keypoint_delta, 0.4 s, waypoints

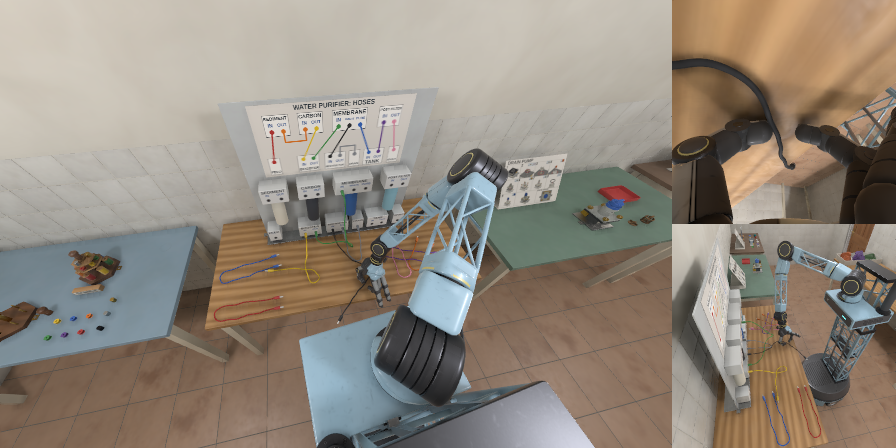R 154 1085 498, -18 95 -24, 63 -7 -78, 25, tips 0 -25 158, 30 125 157, 0 23 160, -30 124 157. Base. Head -16 50. Camera 1892, 0 77 64, 100 0 0

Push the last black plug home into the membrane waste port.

R501476502504500497498501504t500500500i500500500m500500500r500500500 B500500500
